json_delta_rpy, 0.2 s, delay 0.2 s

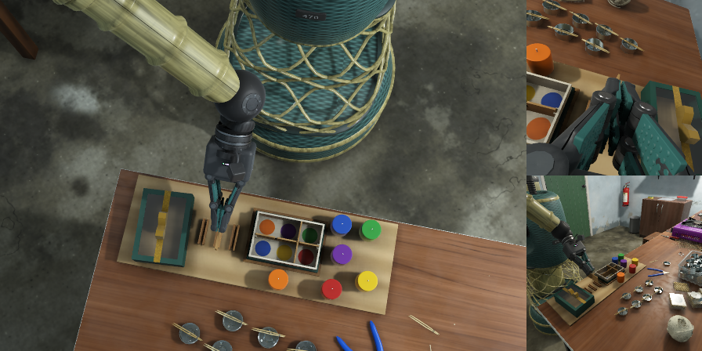R 634 -103 101, 79 -3 -61, -3 -100 0, 1. Camera 823 3 1236, -24 -4 -97, -16 99 0

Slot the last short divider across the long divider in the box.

{"arm": {"position": {"x": -2.7, "y": 37.6, "z": -1.6}, "grip": 0.00}}
